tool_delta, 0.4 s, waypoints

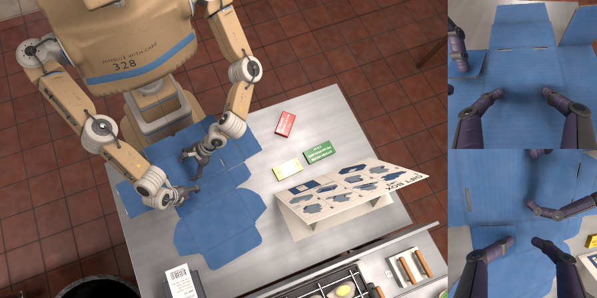R -105 1220 230, 37 91 21, 79 -42 44, 29, tips 0 -23 146, 0 23 146. L -128 1243 335, -51 81 -28, -48 0 88, 64, tips 0 41 146, 0 -40 146. Base. Camera 2081, 1 95 32, 100 -1 0

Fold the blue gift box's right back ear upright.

R499505485500499500501t500500499i500500500 L491503510500498499505t500501502i500497501 B500500500
